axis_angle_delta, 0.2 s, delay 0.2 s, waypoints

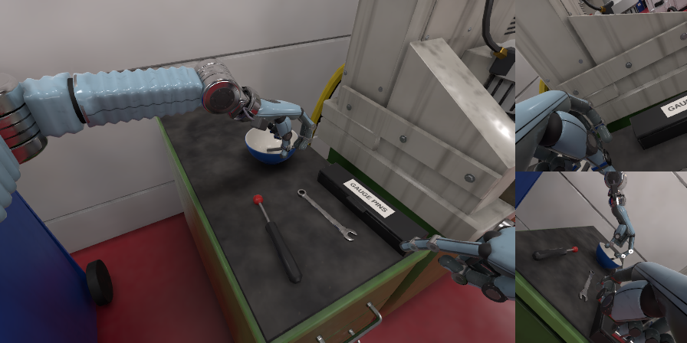R 412 -201 110, 12 1 -99, 64 76 9, 0, tips 34 119 86, 32 167 127, 6 63 69, -9 58 63, -21 58 57. L 654 92 114, -6 -12 -99, -85 53 -1, 36, tips 16 -63 127, 26 -115 127, 7 -115 127, -9 -63 71, -21 -60 63. Camera 165 25 464, 72 22 -66, 30 -96 0

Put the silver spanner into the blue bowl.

right position: 0.0 0.0 0.0; rotation: 0.64 -0.02 0.77 0.8; thumb: -0.1 0.0 0.0; index: 0.0 0.0 0.0; middle: 0.0 -0.1 0.0; ring: 0.0 0.0 0.0; little: 0.1 0.0 0.0
left position: -3.0 -2.3 -6.1; rotation: 0.96 -0.26 -0.06 6.5; thumb: 0.0 0.0 0.0; index: 0.0 0.0 0.0; middle: 0.0 0.0 0.0; ring: 0.0 0.0 0.0; little: 0.1 0.0 -0.1
